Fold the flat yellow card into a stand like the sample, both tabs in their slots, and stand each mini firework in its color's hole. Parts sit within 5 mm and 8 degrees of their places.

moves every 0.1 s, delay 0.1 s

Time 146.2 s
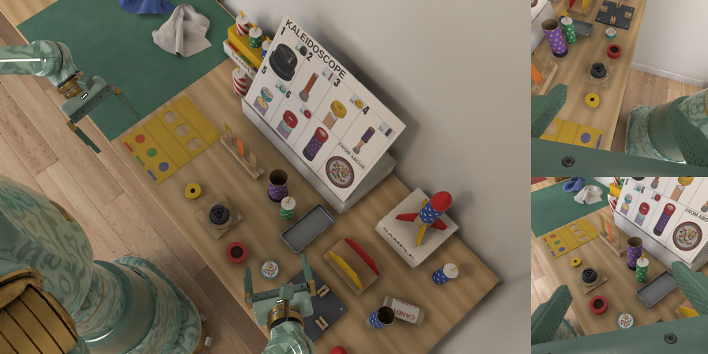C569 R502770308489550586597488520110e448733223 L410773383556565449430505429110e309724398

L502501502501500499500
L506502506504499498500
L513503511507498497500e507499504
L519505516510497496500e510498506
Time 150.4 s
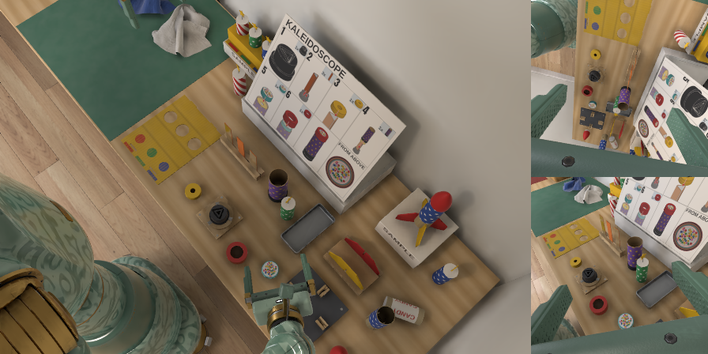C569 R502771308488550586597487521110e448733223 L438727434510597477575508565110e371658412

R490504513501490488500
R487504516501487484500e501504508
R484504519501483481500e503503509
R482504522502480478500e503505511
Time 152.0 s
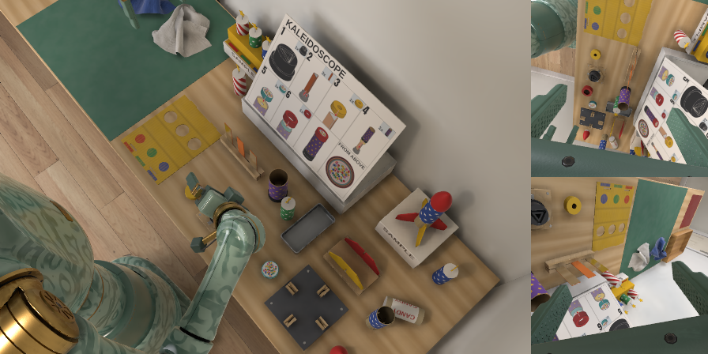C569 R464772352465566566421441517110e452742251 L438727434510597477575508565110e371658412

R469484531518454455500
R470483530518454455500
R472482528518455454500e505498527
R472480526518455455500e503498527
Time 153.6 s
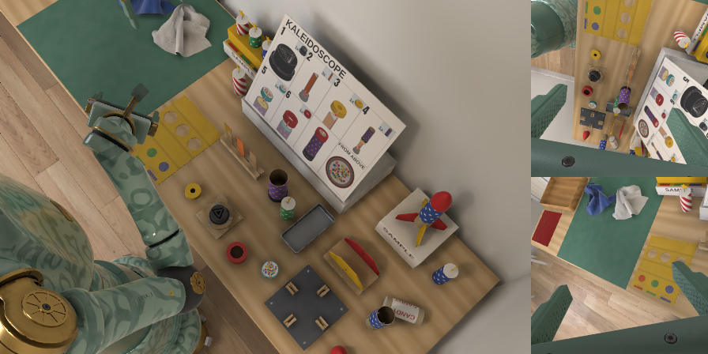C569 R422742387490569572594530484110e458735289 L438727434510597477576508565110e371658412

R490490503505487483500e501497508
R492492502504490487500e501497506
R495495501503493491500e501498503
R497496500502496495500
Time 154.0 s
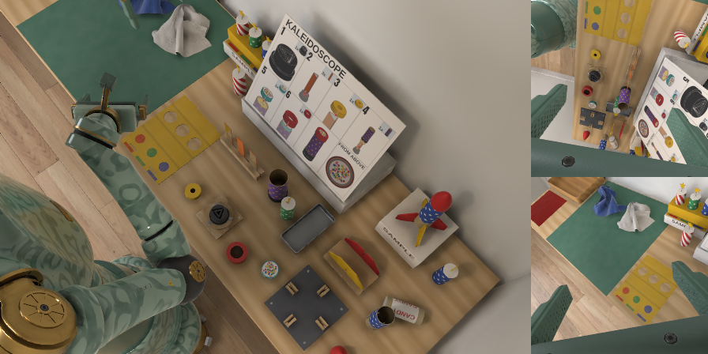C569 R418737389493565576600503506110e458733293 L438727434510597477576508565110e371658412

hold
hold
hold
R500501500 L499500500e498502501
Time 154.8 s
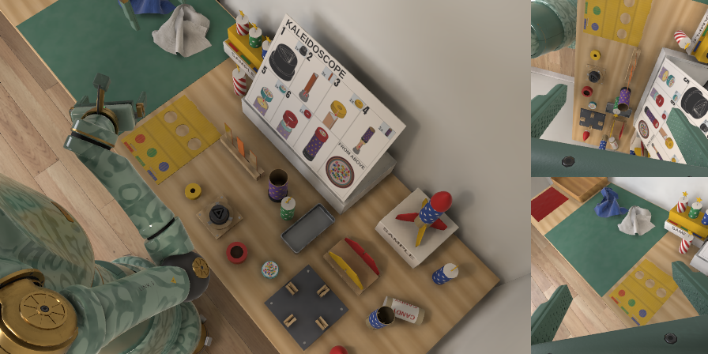C569 R417739389494564576600500508110e460733294 L438729434510597477576508565110e371660413

R500516499e508510503 L500517499e499518501
R500519500e508513504 L500519499e499521502
R499523500e507515503 L500522499e499523502
R500526500e507516502 L500525500e499525502
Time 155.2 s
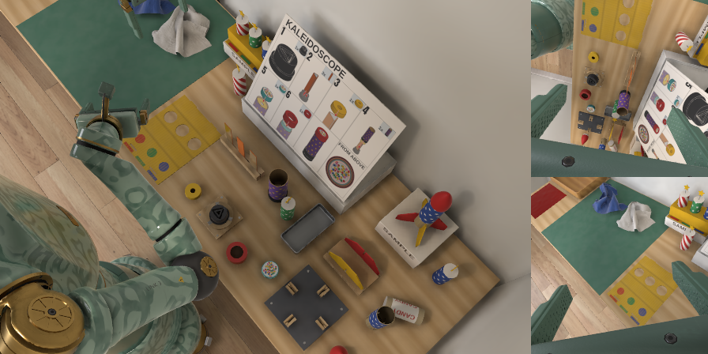C569 R417748389494564576600500508110e464739295 L438738434510597477575508565110e370670413

R500527500e506517501 L500527500e500525502
R500523499e505518502 L500524500e499523502
R500521499e505518503 L499522500e499522502
R499523499e504519503 L499522500e499523503
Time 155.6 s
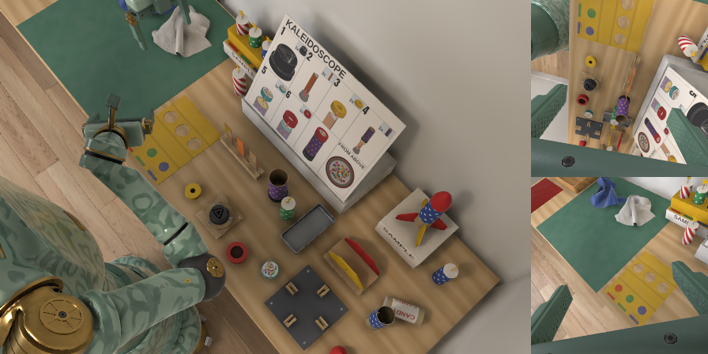C569 R418757389494564577600500508110e466744296 L438748434510597477576508565110e370678414

R499523500e504519503 L499522499e499523503
R500522500e504519503 L500522499e499522503
R500522499e504520502 L500522500e499522503
R500521499e503520503 L500521500e499522503
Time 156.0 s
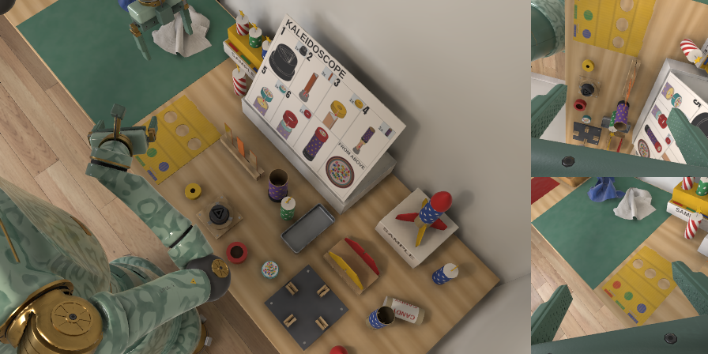C569 R417768389494564576600500508110e468755297 L438759434510597477575508565110e369690415

R500521500e503520503 L500521499e499522503
R500522500e503520503 L500522499e499522503
R500522500e503520503 L500522500e499522503
R500520500e503519504 L500520500e499521503
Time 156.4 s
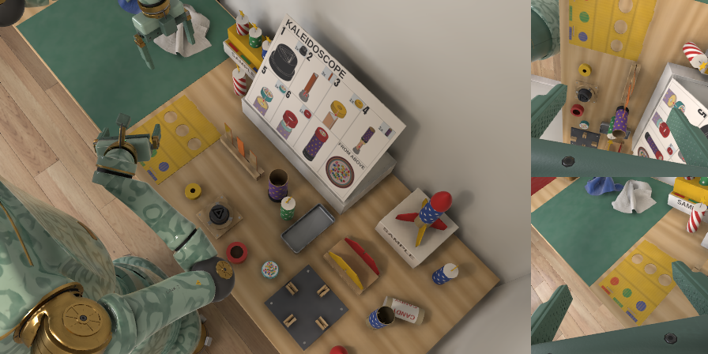C569 R417776389494564576600500508110e470761298 L438767434510597477576508565110e369697416

R500522499499500500500e503520503 L499521500e499521504
R500522499e503520503 L499521500e499521504
R499521500e503520503 L500521499e499521504
R499520500e504520503 L500520499e499521504
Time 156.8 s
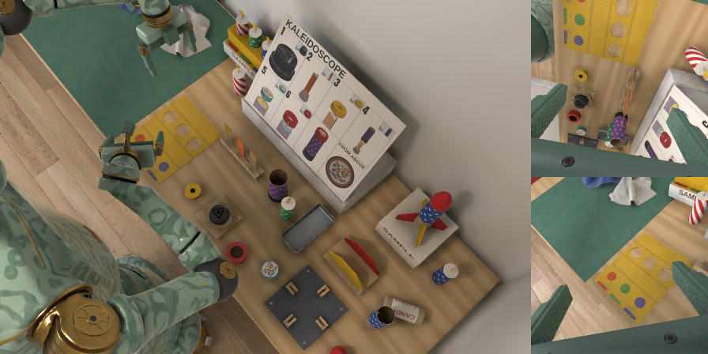C569 R418785389494565576600500508110e471769299 L438776434510597477575508565110e368705418

R499519499e504520503 L500520499e499520504
R500519499e504520503 L499520500e499520504
R500521500e504520503 L499522500e499521505
R500522500e504521503 L500521500e499521505
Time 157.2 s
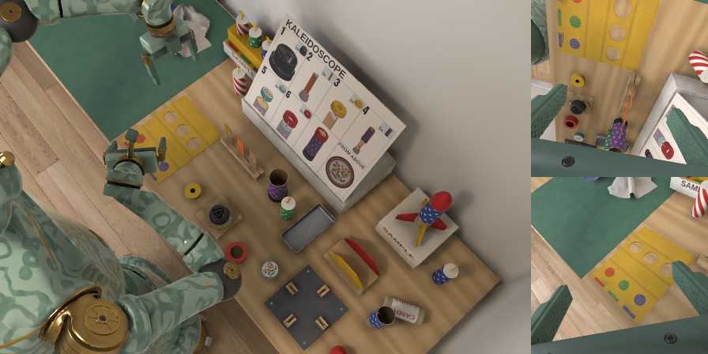C569 R418795389494565576600500508110e473780301 L438786434510597477575508565110e367716420

R500521500e503521503 L500520500e499521505
R500519500e503520503 L500519499e499520505
R499518500e503519504 L500519499e499519505
R499520499e504520504 L500520499e500520505
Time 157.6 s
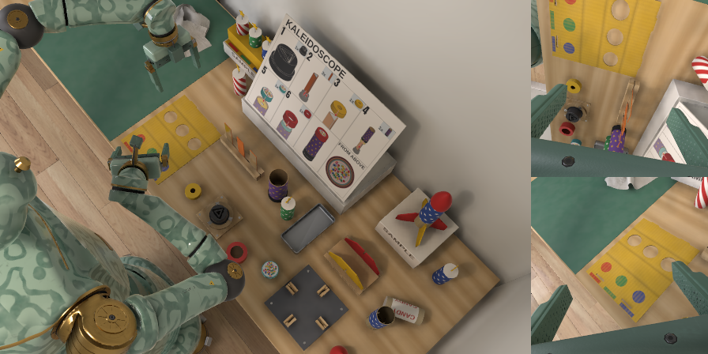C569 R418803389494565576600500508110e473786302 L438794434510597477576508565110e367722422

R500521499e504521504 L500521500e499521506
R500521500e504522504 L499521500e499521506
R500520500e503522504 L499520500e499521506
R500519500e504521504 L499519499e499520506
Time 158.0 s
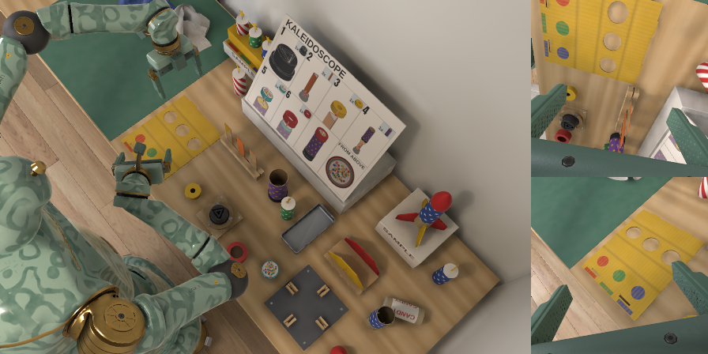C569 R418813389494565576600500508110e475797304 L438804434510597477575508565110e366733425

R500520500e504521504 L500520499e499521506
R500519500e504521505 L500519500e499520506
R499520499e504522505 L500520500e499521507
R499520499e504522505 L500519499e499521507
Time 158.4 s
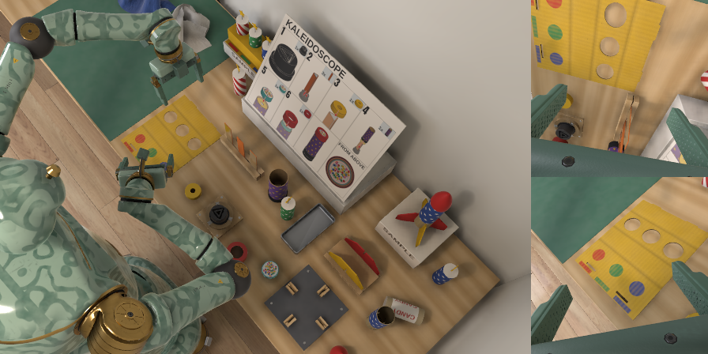C569 R418821389493565576600500508110e477806306 L438812434510597477575508565110e365741428

R500520500e504521505 L500519499e498521507
R500519500e505520506 L499519500e498521507
R499518499e505520507 L499518499e498521507
R499515499e504520508 L500514499e498519507
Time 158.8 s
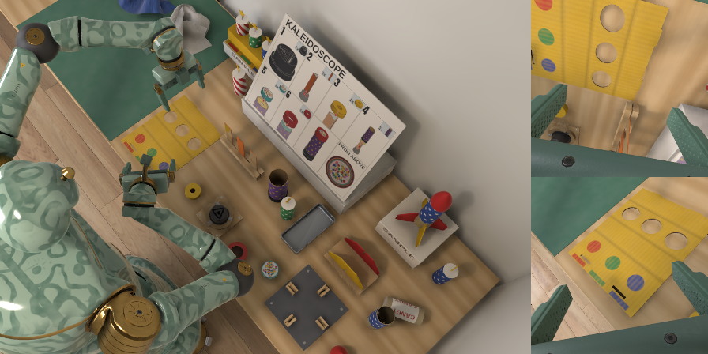C569 R418829389494565576600500508110e478813308 L438820434510597477575508565110e364748430

R500511500e504517508 L500510500e498515506
R500508500e504510506 L499508499e498512504
Re503503503 Le499507503
R499501499501500500500
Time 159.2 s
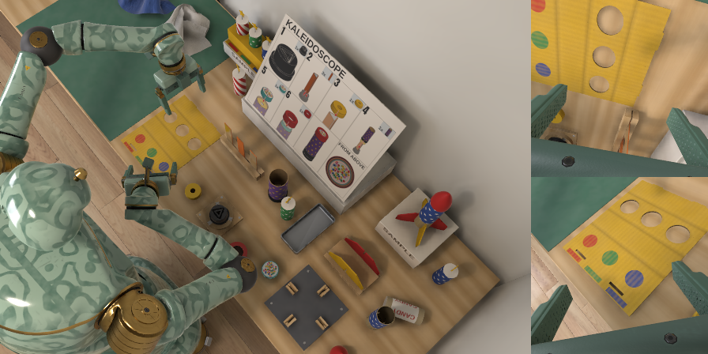C569 R418833389494565576600500508110e480820311 L438824434510597477575508565110e363755433

hold
hold
hold
hold
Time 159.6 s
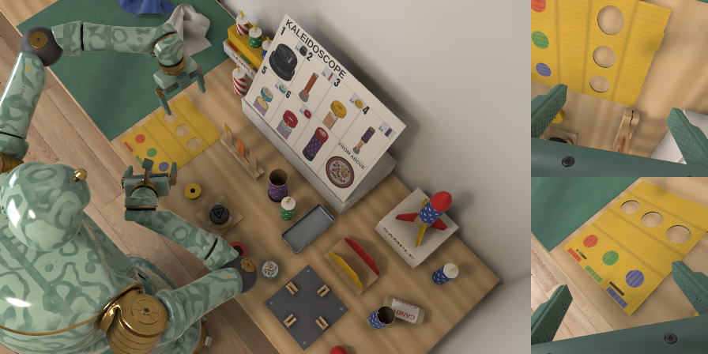C569 R417833389494564577600500508110e480820311 L438824434510597477575508565110e363755433

R499505501501500500473 L500507498502500501496
R499511503502500500460 L501517496503500503493
R499519506504500501460 L503528494505501505500
R499524507506500502468 L505536493507501506497
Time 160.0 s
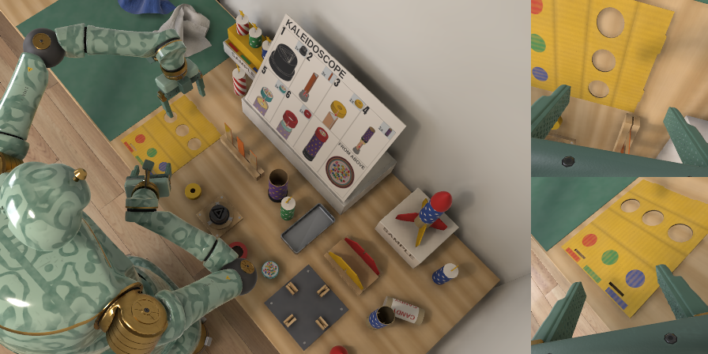C569 R417836390493563578600500508068e480820310 L439828433507598479575508565103e364756432

R499526507507501501500 L504540492508501506500
R498524506506500501500 L504539492508501506500
R498519504504500501500 L503533494506500504500
R500514501 L502527496504500503500
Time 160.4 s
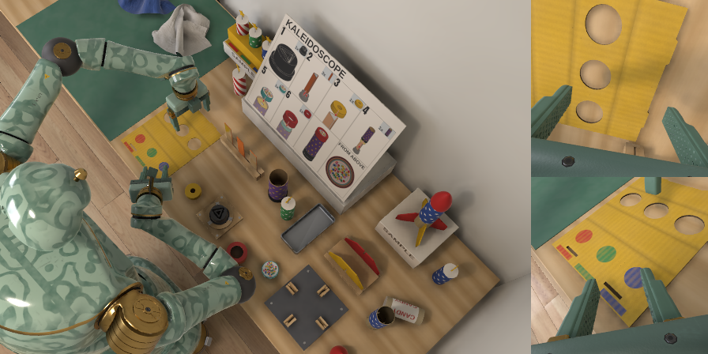C569 R417847393493555583600501508046e478825305 L441846430498600491575508565100e375763430

R500511500 L500520498
R500509500 L500513499
R499507499 L500508500
R500508499 L500504500
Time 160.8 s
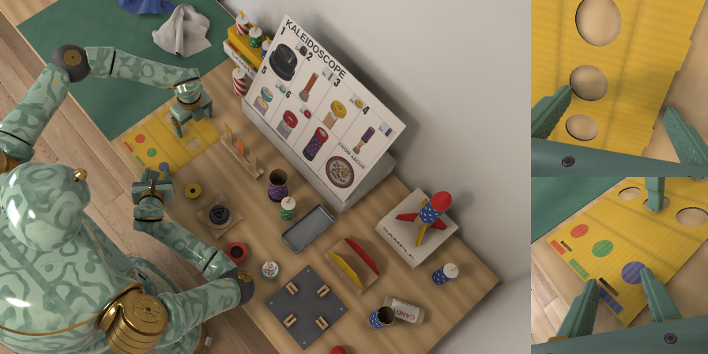C569 R417850393493554584600501508046e478825304 L441852429496600492575508565100e377767429

hold
hold
L499503500
hold
R500508500
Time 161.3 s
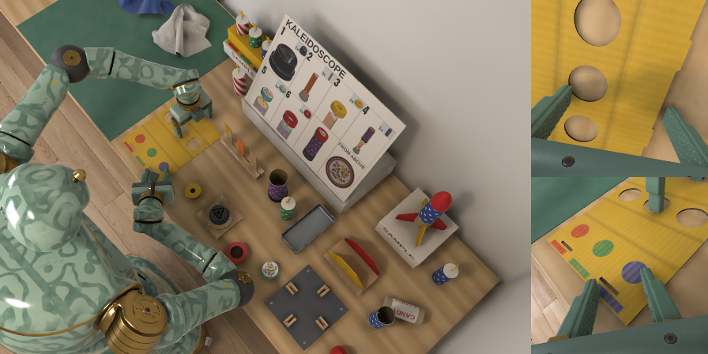C569 R417850393493553585600500508046e478825303 L441852429497600493575507565100e377767429

R500511500 L498501499
R500513500497500500500 L496500497
R500514499497500499500 L495500496498500500500
L495500496496500498500
L497499499492500494500
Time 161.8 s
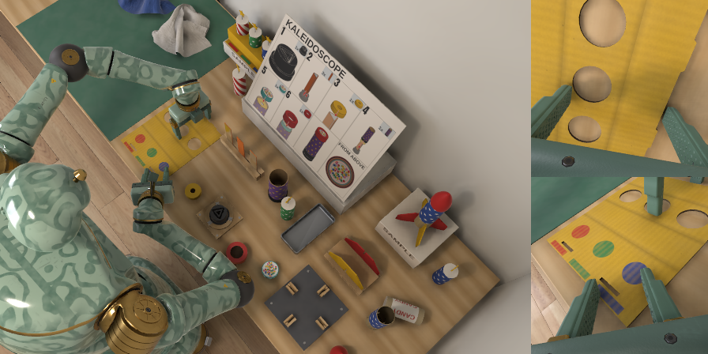C569 R416850393493552585600499508046e478826303 L440852428498600492576507565101e374767430

L498499500488499491500
L498498499485499489500
L498498499485499489500
L499499500485498489500
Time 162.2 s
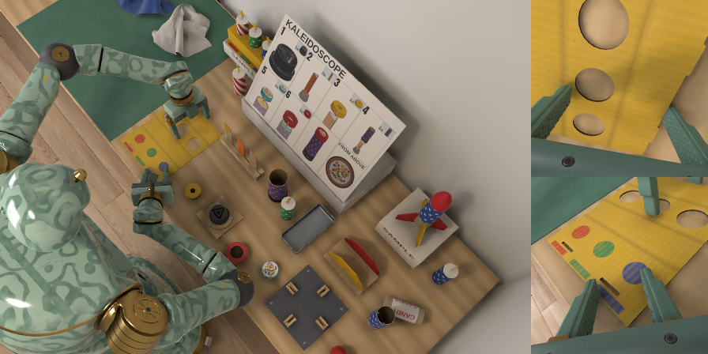C569 R416850393493551586600500508046e478826303 L439852428512596476576507565101e365772433

L499498500485498488500
L498497500485498489500
L498495500487499492500
L498493500489499496500
